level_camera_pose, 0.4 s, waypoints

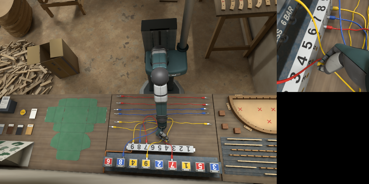R 22 1352 149, 54 60 -59, -72 69 5, 1, tips 13 34 124, 16 57 126, 7 45 63. Base. Camera 1388, -13 92 37, 99 14 0
R505838287554560441428569505001t500500500i500500500m500500500 B500500500

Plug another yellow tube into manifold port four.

R506838287554559440428569504000t502500499i500502499m500500506
